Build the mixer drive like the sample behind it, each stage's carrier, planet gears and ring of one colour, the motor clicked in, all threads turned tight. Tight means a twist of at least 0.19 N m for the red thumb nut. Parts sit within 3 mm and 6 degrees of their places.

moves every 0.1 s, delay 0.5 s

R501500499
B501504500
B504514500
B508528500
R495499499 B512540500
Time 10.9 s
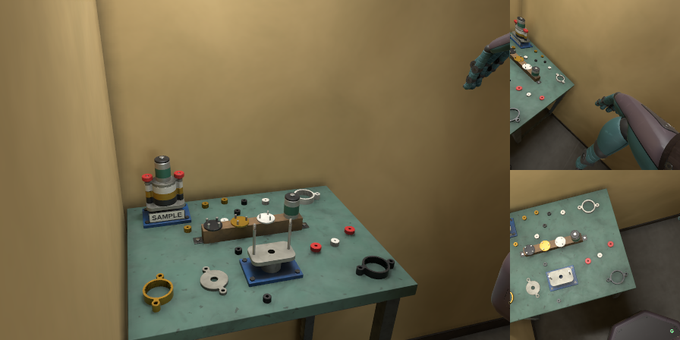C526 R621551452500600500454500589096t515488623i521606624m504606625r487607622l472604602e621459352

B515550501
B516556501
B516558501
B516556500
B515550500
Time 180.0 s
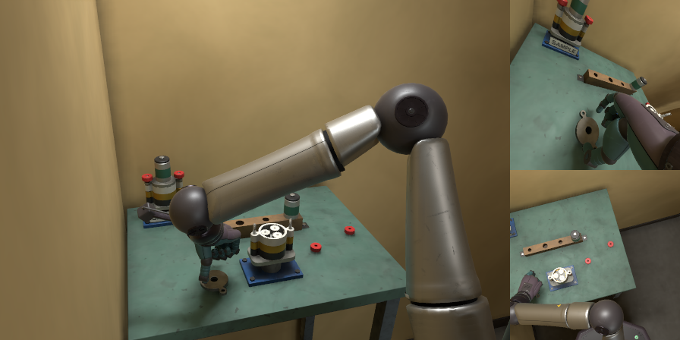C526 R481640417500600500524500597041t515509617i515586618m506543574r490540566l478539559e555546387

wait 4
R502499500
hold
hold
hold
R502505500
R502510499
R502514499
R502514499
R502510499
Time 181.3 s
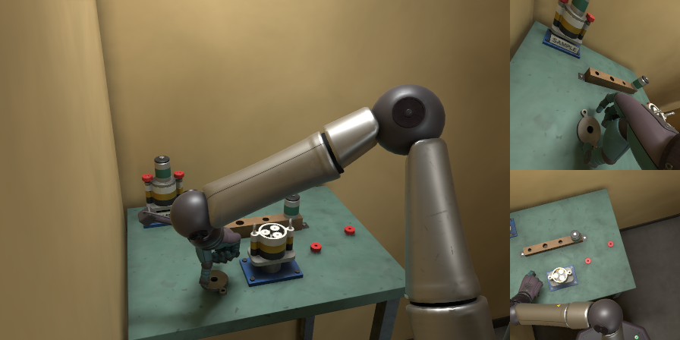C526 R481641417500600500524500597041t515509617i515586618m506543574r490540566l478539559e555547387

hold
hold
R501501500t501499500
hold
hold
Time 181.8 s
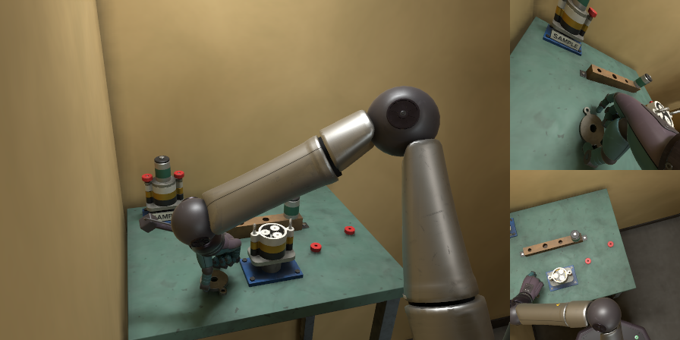C526 R481645417500600500524500597041t515509617i515586618m506543574r490540566l478539559e553548388

R501503500t501505493i500495493
R501505500
R501505500t501505493i500495493
Rt500499500i500498498
Rt500507501i501491500m500500499r500500498
Rt500516500i502483498m500500497r500500497l501501498
Rt502524496i504477495
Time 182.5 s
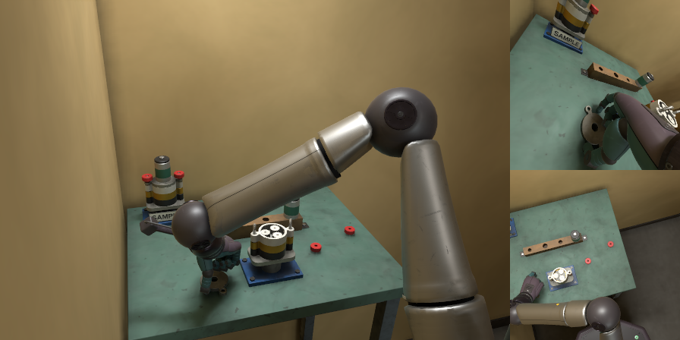C526 R481646417500600500523500597036t515511614i515582614m506543574r490540566l478539559e553549389

Rt502521496i503481495m500500497r500500497l501501497
R502500500t501516496i502485495m500500497r500500497
Rt501512497i501488496m500500497r500500497l500500498
Rt501508499i501492498m500500497r500500497l500500498
R501500499t500504500i500496499m500501498r500501498
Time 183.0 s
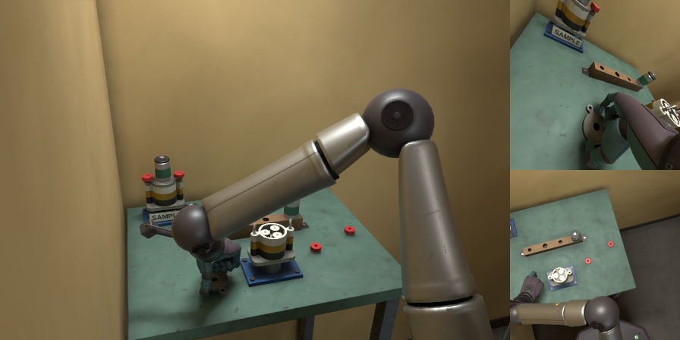C526 R481647417500600500524500597032t515514612i515579611m506543572r490540564l479539558e553549389

Rt500502500i500497499m500501500r500501500
R501500499m500500502r500501502l500500501
Rm500500503l500500502
R501499500t500504499
R501498500
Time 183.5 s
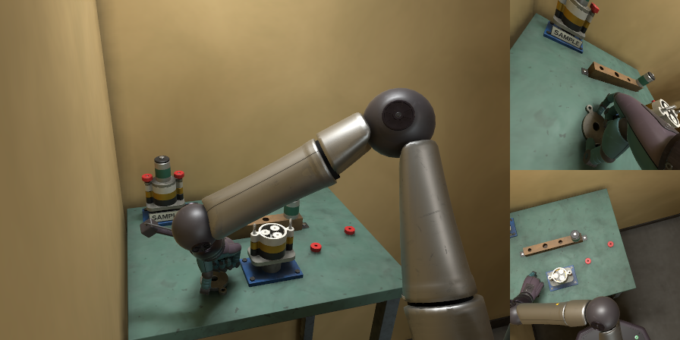C526 R481647417500600500524500597031t515515611i516579612m506543568r490540560l479540555e553548389

hold
R502498499
R502497499
Ri501496499
R501496500t501505499i501495499
R501495500t501506499i501494499m500500499
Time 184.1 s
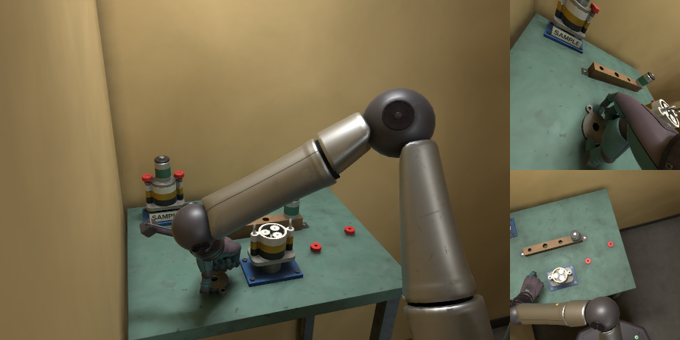C526 R481646417500600500524500597031t515515611i515579611m506544570r490541562l479540556e553548389

R501493500l500500499e503500501
R501488499t500507499i501493498r499500499
R502480500t500508499i501492498m500500499
R504464500500497500500t500509499
R508448501500492500500t500510498i501491497m500500499r500500499e527480473
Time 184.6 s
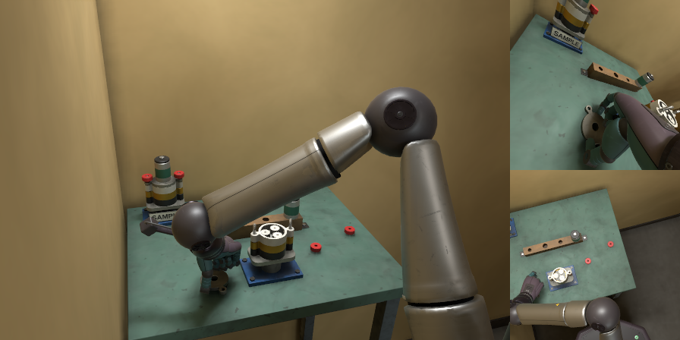C526 R481645417500600500524500597031t516515611i516579611m506544570r490541562l479540556e553548388

R517438503500481500500e541469451
R526436506500471500500t500511497i501489497m500500499r500501499l501500499e545463422
R529445506500467500500e535465409
R527459506500469500500t501513497i502488497m500500499r500501499e518475411
R523470506500471500500e501484420
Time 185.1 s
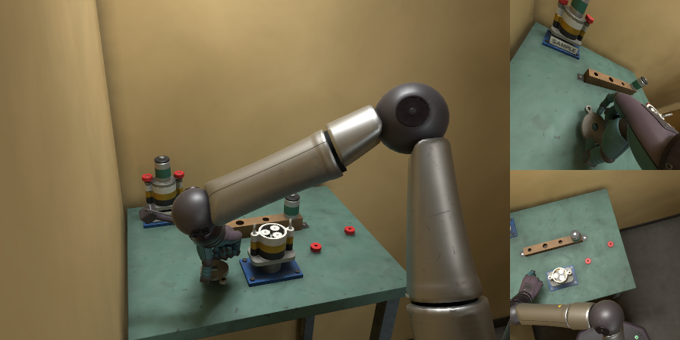C526 R482635417500600500520500598031t515515611i516579611m506544568r490541561l478540555e558544383

R521475506501473500500t501514497i502486496m500500499r500500499l500501499
R521481506501473500500
R522488507501473500500t501516496i502485495m500500498r500500498
R523494508501472501500e491501475
R524496508501471501500t501517496i503484495l500500499e499501490
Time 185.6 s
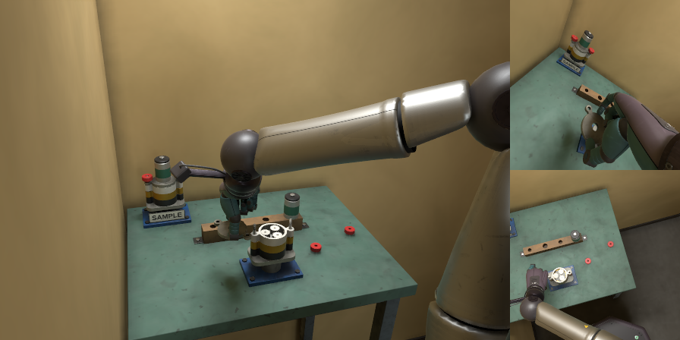C526 R492614420500600499479501598031t516515611i516579611m506544567r490542560l479540554e572531351

R526499507501468501500t500518496i502483495r500501499
R529501507500465500500
R527505507500467500500t501519495i502481494m500501499r500501499
R521510506501474501500
R513511504501483501500t502521494i503480493l500501499
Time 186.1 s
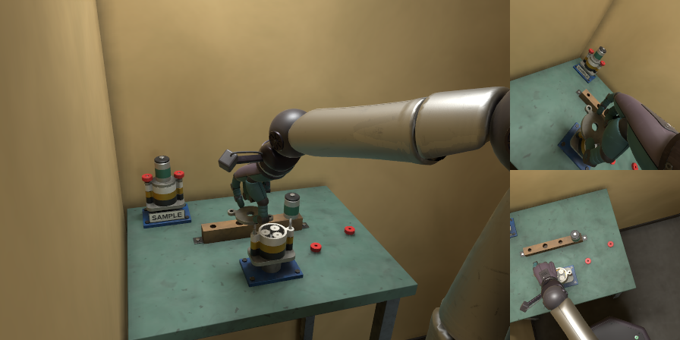C526 R501609423500600500443500582031t516515611i516579611m506544565r490542558l478541553e568531333

hold
R503503500500496500500
hold
Rt501522494i503479493m500500499r500500499l501500499
hold
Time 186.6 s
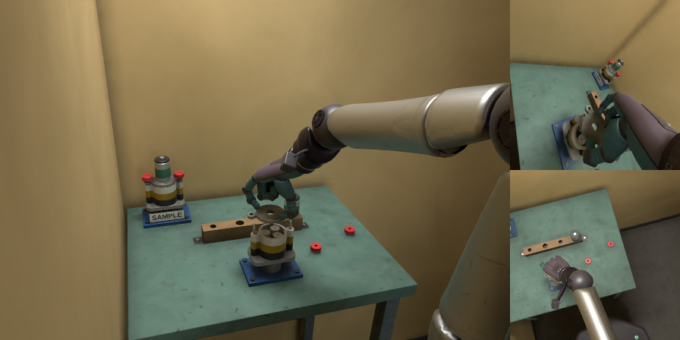C526 R511612426500600500415500553032t516515611i515579611m506545564r490543557l478541552e569530338

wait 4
R501501500
R501503500500498500500
R501505500
R501504500500498500500
R501503500
R501502500
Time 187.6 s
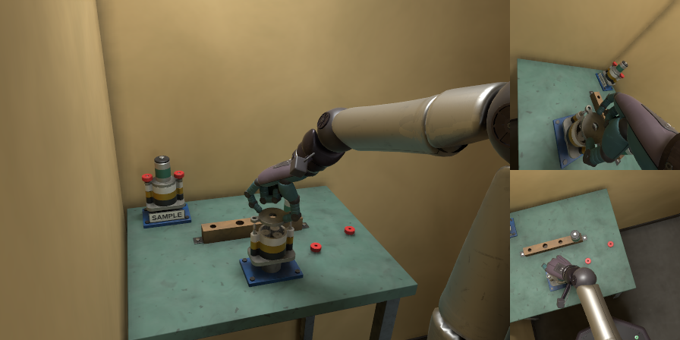C526 R511613426500600500413500550031t516515611i515579611m506545563r490543556l478542551e569530340

R501502499
R501503499
R501503499
R501503500
R501503500
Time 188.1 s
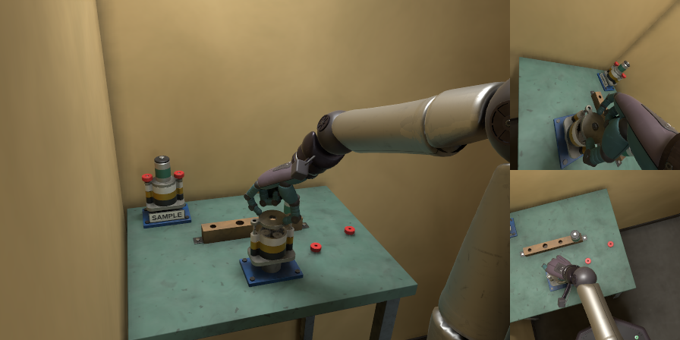C526 R511615427500600500412500548031t516515611i515579611m506545563r490543556l478542551e570530341

R501504500
R501504499
R501505499
R501505499
R501506500
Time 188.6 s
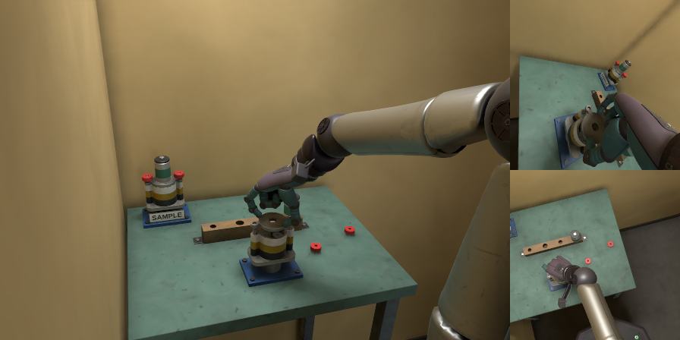C526 R511616427500600500412500548031t516515611i515579611m506545563r490543556l478542551e570531342

R501506500
R501505500
R501504499
hold
hold
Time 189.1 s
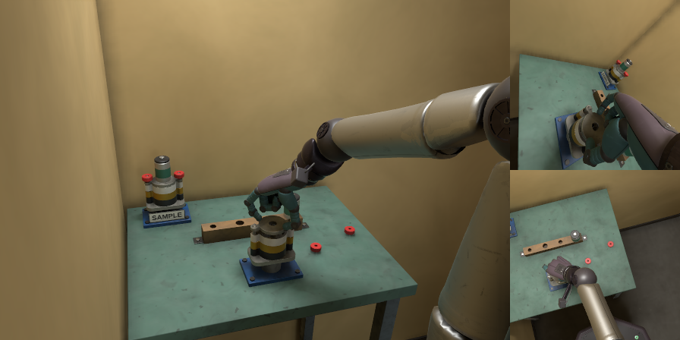C526 R511618426500600500412500548031t516515611i515579611m506545563r490543556l478542551e570531343

hold
hold
hold
R501497500t500511498i502489497
R501495500t499500500i500499500
